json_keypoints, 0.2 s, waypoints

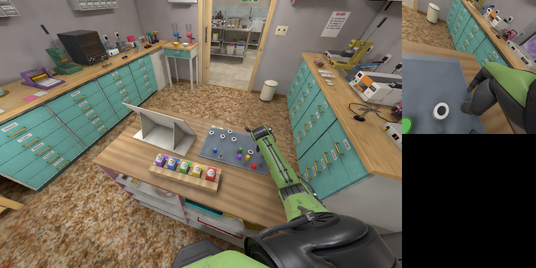R 494 -517 68, 0 0 -100, 20 -98 0, 16, tips 15 25 125, 15 69 126, 6 43 74, -10 40 66. Base. Head -17 46. Camera 127 -25 710, 66 -21 -72, -30 -95 0
{"arm": {"points": [493.8, -516.8, 188.3, 490.4, -499.0, 68.3, 497.8, -534.7, 68.3], "thumb": [14.8, 24.8, 124.6], "index": [15.0, 69.3, 125.7], "middle": [6.2, 43.2, 74.0], "ring": [-9.9, 40.3, 66.2]}, "base": [0.0, 0.0, 0.000], "head": [-0.301, 0.801]}

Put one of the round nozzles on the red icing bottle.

{"arm": {"points": [494.6, -515.9, 188.5, 491.3, -498.4, 68.5, 498.5, -533.4, 68.5], "thumb": [14.9, 24.8, 124.6], "index": [15.2, 68.4, 125.0], "middle": [5.9, 43.5, 74.1], "ring": [-9.9, 40.3, 66.3]}, "base": [0.0, 0.0, -0.052]}
